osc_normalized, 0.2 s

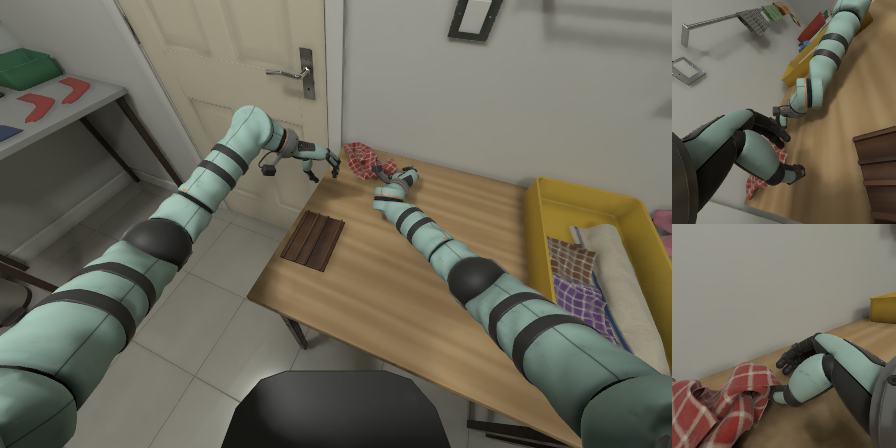R 738 -202 19, 84 11 -53, 24 -95 18, 26, tips 13 20 104, 18 59 105, 3 59 105. L 616 28 117, 5 -25 -97, -18 95 -26, 36, tips 13 -15 104, 18 -63 105, 3 -63 105. Base. Head 0 46. Camera 144 0 551, 59 0 -81, 0 -100 0

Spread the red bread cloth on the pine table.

[-0.008, 0.002, 0.000, 0.000, 0.000, 0.000, 0.43, 0.003, 0.023, -0.004, 0.000, -0.020, -0.003, 0.000, -0.014, -0.003, 0.000, 0.000, 0.000, 0.000, 0.000, 0.000, 0.12, 0.000, 0.000, 0.000, 0.000, 0.000, 0.000, 0.000, 0.000, 0.000, 0.000, 0.000, 0.000, 0.000, 0.000]
